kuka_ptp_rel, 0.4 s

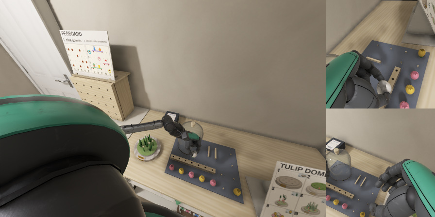R joints 54 65 -34 118 -87 74 -151, 420 -161 480, -18 38 -91, 91 42 -1, 30, tips 15 24 125, 21 69 126, 4 70 125, -12 70 122, -28 72 109. L joints 5 52 -27 116 63 -49 16, 390 139 197, -16 -39 -91, -92 40 0, 11, tips 15 -29 124, 15 -65 126, 7 -45 63, -10 -43 56, -22 -42 51. Torso joints 424. Base. Head 42 38. Camera 66 58 716, 58 53 -62, 67 -74 0

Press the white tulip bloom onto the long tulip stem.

R: GRIP(30.0)
L: PTP_REL {A1 -11.79, A2 13.33, A3 12.10, A4 -5.20, A5 28.05, A6 2.81, A7 -26.53}
L: GRIP(0.0)
